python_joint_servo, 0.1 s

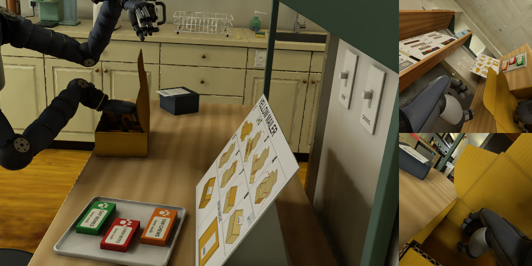R joints 40 11 -64 105 -9 -80 59, 553 53 887, 39 5 -92, 91 16 39, 29, tips 15 25 125, 24 70 125, 6 69 126, -10 40 66, -21 39 59. L joints 60 34 -18 106 76 -78 -10, 569 137 1187, 37 -35 -86, -47 73 -50, 30, tips 15 -24 125, 24 -70 126, 7 -69 126, -10 -40 66, -21 -39 60. Torso joints 677. Base. Camera 752 -1356 1425, 1 94 -35, 100 1 5
right.servo_j([0.706, 0.191, -1.120, 1.833, -0.161, -1.392, 1.027])
right.gripper.move(0.029)
right.move_thumb(0.015, 0.025, 0.125)
right.move_index(0.024, 0.070, 0.125)
right.move_middle(0.006, 0.069, 0.126)
right.move_ring(-0.010, 0.040, 0.066)
right.move_little(-0.021, 0.039, 0.059)
left.servo_j([1.044, 0.596, -0.316, 1.853, 1.332, -1.367, -0.182])
left.gripper.move(0.030)
left.move_thumb(0.015, -0.024, 0.125)
left.move_index(0.024, -0.070, 0.126)
left.move_middle(0.007, -0.069, 0.126)
left.move_ring(-0.010, -0.040, 0.066)
left.move_little(-0.021, -0.039, 0.060)
torso.move(0.677)
base.move(0.000, 0.000, 0.000)

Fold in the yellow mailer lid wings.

right.servo_j([0.774, 0.333, -1.058, 1.928, 0.230, -1.371, 0.816])
right.gripper.move(0.032)
right.move_thumb(0.014, 0.023, 0.125)
right.move_middle(0.006, 0.071, 0.125)
right.move_little(-0.021, 0.039, 0.060)
left.servo_j([1.021, 0.582, -0.355, 1.973, 1.218, -1.352, -0.042])
left.move_index(0.024, -0.070, 0.125)
left.move_middle(0.007, -0.069, 0.125)
left.move_ring(-0.011, -0.040, 0.066)
